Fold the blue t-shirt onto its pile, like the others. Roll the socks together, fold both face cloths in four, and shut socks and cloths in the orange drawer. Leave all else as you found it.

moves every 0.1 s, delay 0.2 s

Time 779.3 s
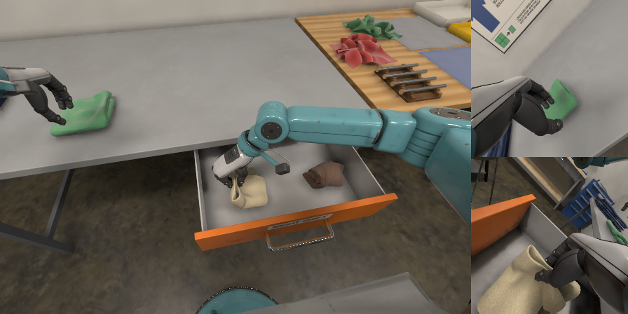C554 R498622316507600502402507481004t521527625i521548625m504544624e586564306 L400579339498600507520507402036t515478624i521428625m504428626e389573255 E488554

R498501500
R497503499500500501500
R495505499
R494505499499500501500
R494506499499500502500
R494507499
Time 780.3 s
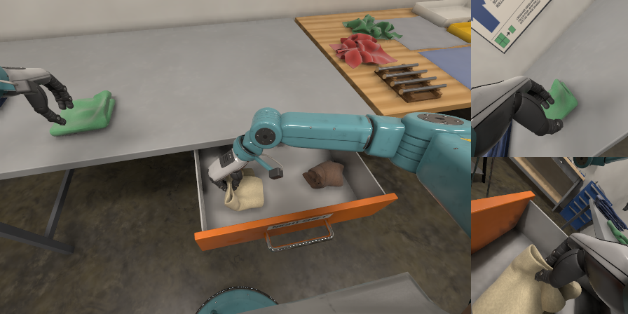C554 R494626315505600501402505481004t521527625i521548625m504544624e583567306 L400579339498600507520507402036t515478624i521428625m504428626e389573255 E488554

R496508499500500502500
R497507499499500502500
R497506499
R498505499500500501500
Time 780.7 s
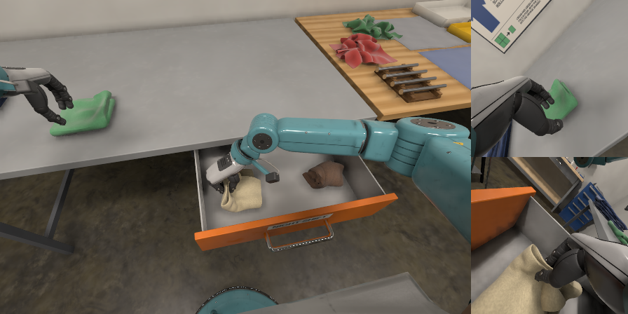C554 R492629315502600501402502481004t521527625i521548625m504544624e582569305 L400579339498600507520507402036t515478624i521428625m504428626e389573255 E488554

hold
R500502500
hold
hold
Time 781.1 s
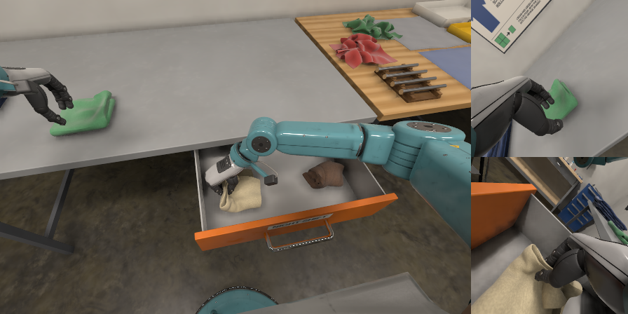C554 R491631315501600500402501481004t521528625i521548625m504544624e582570305 L400579339498600507520507402036t515478624i521428625m504428626e389573255 E488554

hold
R501499500499499504500t500544480i496474485m501490494
R501498500498499508500t498533487i498486493m501500498
R501497500498500510500t495508497i500512501m500517501
R501497501498501510500t494488500i500529502m499534503
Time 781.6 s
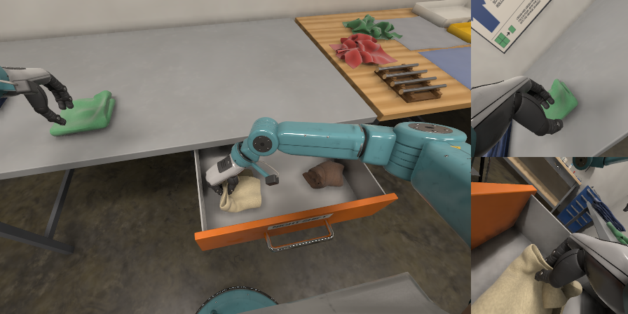C554 R491630315495600499402495480005t521528625i521549625m505546625e583571303 L400579339498600507520507402036t515478624i521428625m504428626e389573255 E488554

R501497501498500510500t494483500i500529499m499528501
R502498501498500509500t496481500i499524497m500519499
R502498500498500509500t499492499i500508498m500507498
R502498500499500509500t500499499i500501500m500502499e508503493
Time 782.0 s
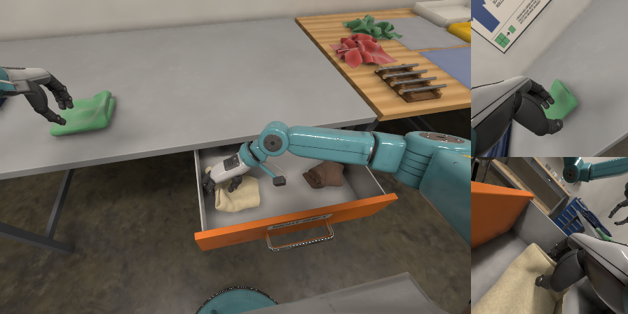C554 R491629315481598496404481481049t515515625i521579625m504578626e588573300 L400579339498600507520507402036t515478624i521428625m504428626e389573255 E488554

R501498501i500497501
R500499501500500502500m500499500
hold
hold
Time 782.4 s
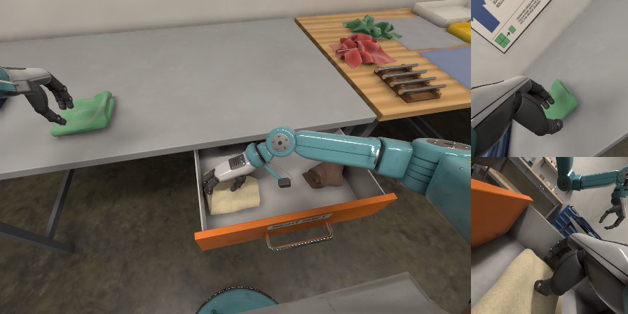C554 R491629315473596495406473481051t515514624i521580625m504580625e590574298 L400579339498600507520507402036t515478624i521428625m504428626e389573255 E488554

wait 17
R500495500
R501490500500500499500
R502484501500500498500
R504481501500500497500
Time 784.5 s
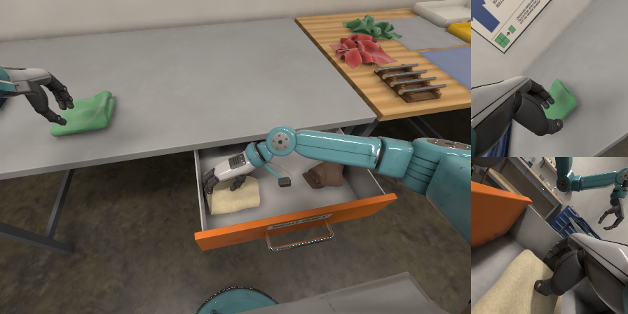C554 R491627315474596495406473481051t515514624i521580625m504579625e590573299 L400579339498600507520507402036t515478624i521428625m504428626e389573254 E488554

R507480503501501496500
R511480504501501496500
R519480506501501496500
R527480508500502495500
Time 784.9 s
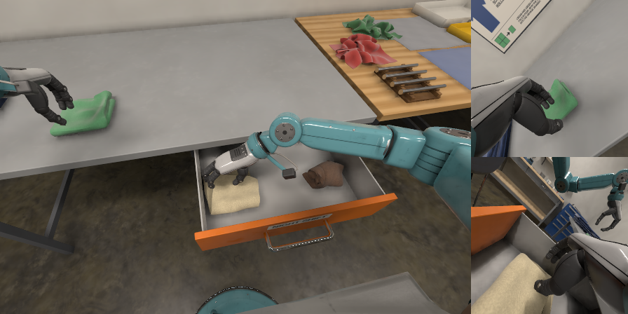C554 R494618316479598496404478481051t515514624i521580625m504579625e593568301 L400579339498600507520507402036t515478624i521428625m504428626e389573254 E488554

R532481509500502495500
R533482510501502495500
R533483510501504494500
R533484510500506494500e521480492
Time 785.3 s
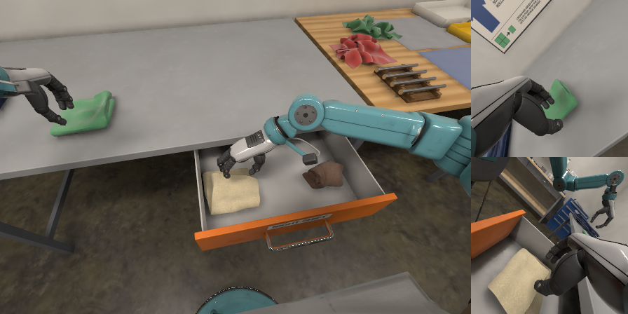C554 R507610320485599498402485484051t515514624i521580625m504579625e602561299 L400579339498600507520507402036t515478624i521428625m504428626e389573254 E488554

R535485509500507494500
R535486509500507494500
R529489508500506496500
R521493506500504497500
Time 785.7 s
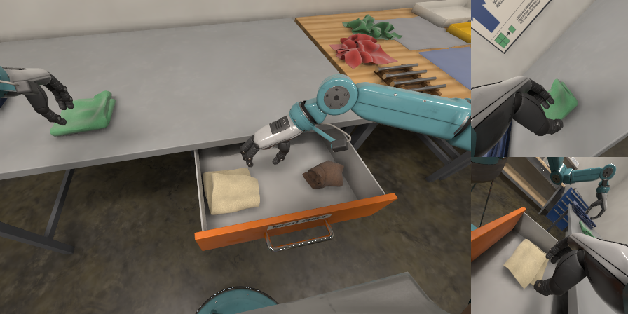C554 R522604324494600500400494494051t515514624i521580625m504579625e611553294 L400579339498600507520507402036t515478624i521428625m504428626e389573254 E488554

R511497503500502498500
hold
hold
hold
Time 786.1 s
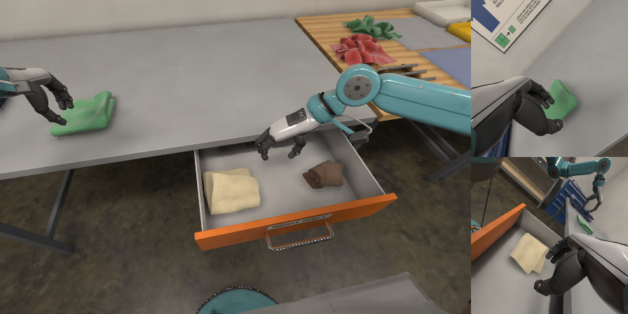C554 R528602326497600500400497498051t515514624i521580625m504579625e614551292 L400579339498600507520507402036t515478624i521428625m504428626e389573254 E488554

R500503499500499503500t500505500i500494500m500495500
R499505499499497507500t500510500i500490500m500490500
R499508499499496511500t501510499i500494499m500497499
R498511499499495514500t500499500i500499500m500499500
R498514498498495516500t500501500i500498500m500497500
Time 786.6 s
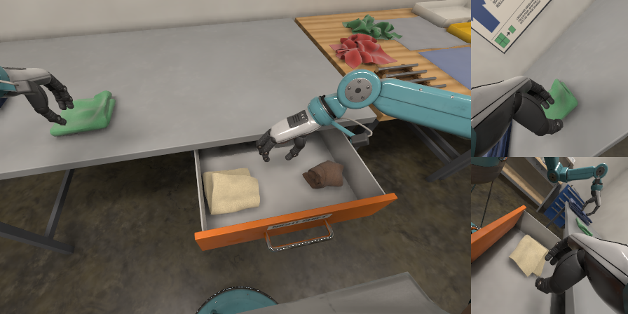C554 R527603325490599499401490495037t515520624i521572625m504573625e614552291 L400579339498600507520507402036t515478624i521428625m504428626e389573255 E488554

R498515499498495516500t500504500i500496500m500498500
R497516499499495515500t502521496i500486497m500494499
R497517499499495515500t500502500i500499500m500498500
R497518498498496516500t500507499i500495499m500496500
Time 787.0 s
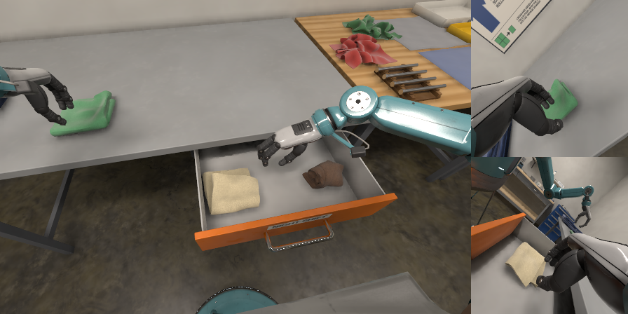C554 R525610324466594494407465487025t516528623i521566625m504570624e615560286 L400579339498600507520507402036t515478624i521428625m504428626e389573254 E488554

R496520498498497516500t499491502i500506501m500501501e492522495
R495522498498498516500i500504501
R495523499497499515500
R496519499498499512500
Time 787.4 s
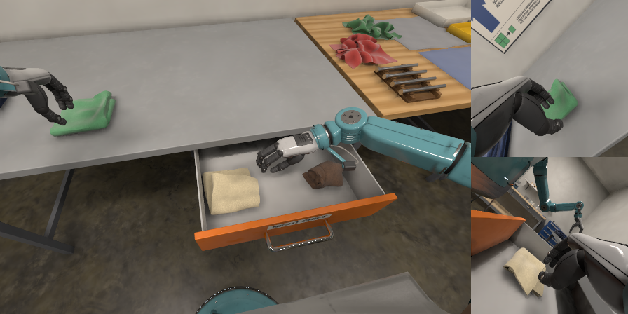C554 R523617324445583489419444485026t515527624i521568625m504569625e611570284 L400579339498600507520507402036t515478624i521428625m504428626e389573254 E488554

R497514499499499508500
hold
R499503500500500501500
R500500500
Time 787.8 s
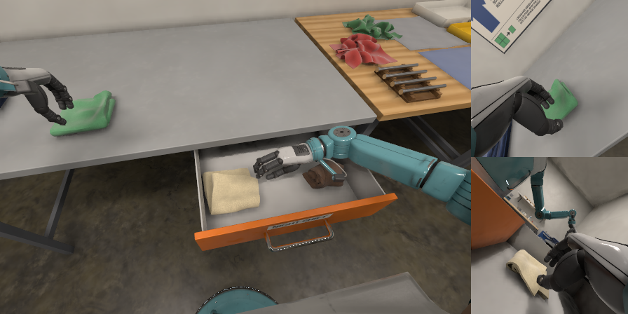C554 R521623323435575487427434485030t515524624i521569625m504569625e607577283 L400579339498600507520507402036t515478624i521428625m504428626e389573255 E488554

hold
R500500500t500497500i500503500m500503500
R498500500500501499500t500491500i500509500m500509500
R497500500t500486500i500514500m500513500
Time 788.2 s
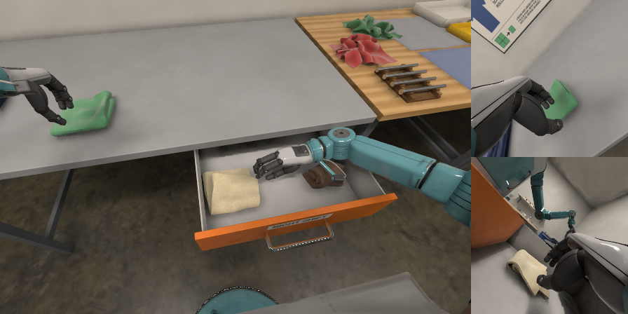C554 R521623323435575487427433485031t515524624i521570625m504570625e607578283 L400579339498600507520507402036t515478624i521428625m504428626e389573255 E488554

R495500501500502498500t500483500i500516500m500516500
R493500501500503497500t500485500i500514500m500514500
R493500501501503496500
R494500501501503496500
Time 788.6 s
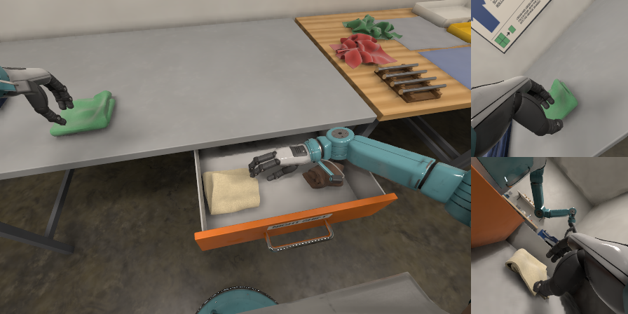C554 R519623323437576489425436487067t515506624i521588626m504588625e607577283 L400579339498600507520507402036t515478624i521428625m504428626e389573254 E488554

R494500501500503497500
R493500501500503497500
R493500501501503497500
R493500501501503497500
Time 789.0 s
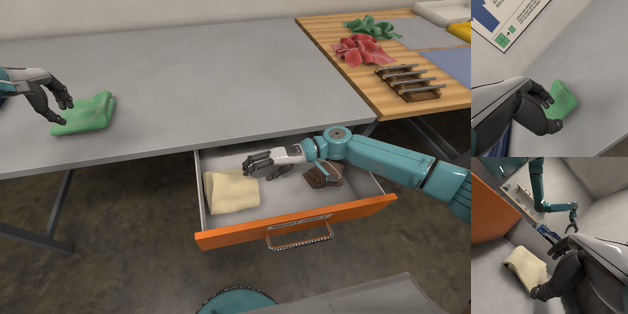C554 R516623324440580492421440490075t515502624i521591626m504591625e607576283 L400579339498600507520507402036t515478624i521428625m504428626e389573255 E488554

R494500502500503497500
R493500502500503497500
R492500501500503497500
R492500501501502497500
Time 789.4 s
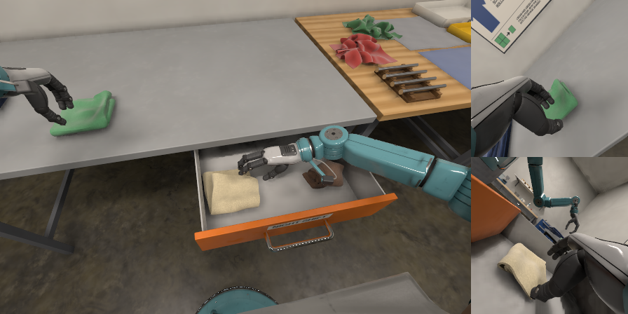C554 R513624325444582495418443493075t515501624i521591626m504591625e607575284 L400579339498600507520507402036t515478624i521428625m504428626e389573254 E488554

R492500502501502497500
R492500503500503497500
R492501502500503497500
R492501502500502497500
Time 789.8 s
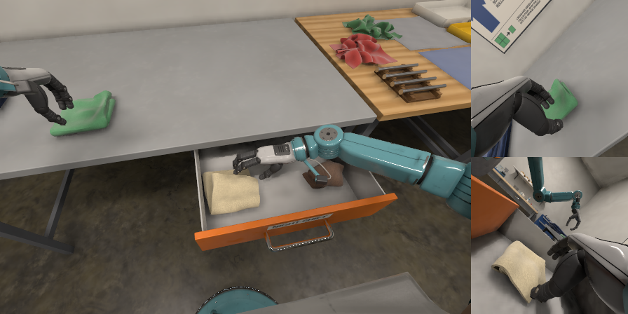C554 R510624326447585498415447496075t515501624i521591626m504591625e606575286 L400579339498600507520507402036t515478624i521428625m504428626e389573254 E488554

R493500502500502497500
R495501501500503497500
R496501500500503497500
R497502500500502498500
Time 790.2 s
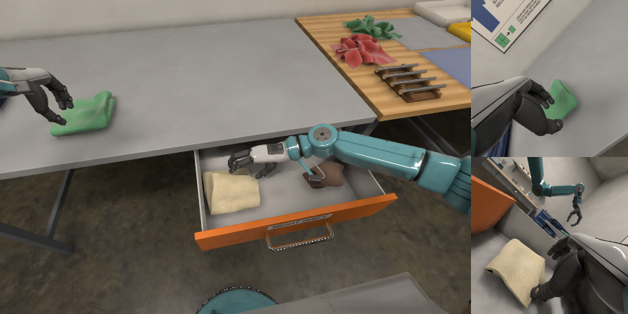C554 R507624326451587499413451500075t515501624i521591626m504591625e605573288 L400579339498600507520507402036t515478624i521428625m504428626e389573254 E488554

R498503501
R499505500500500499500
R500506500
R500507500
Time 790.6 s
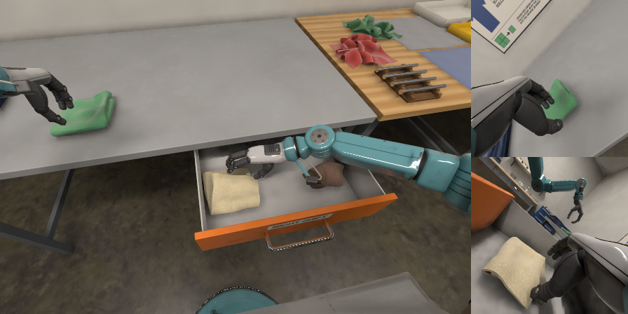C554 R506626326453588500412453501075t515501624i521591626m504591625e605573289 L400579339498600507520507402036t515478624i521428625m504428626e389573255 E488554

R500506499
R500504500
R500503500
hold
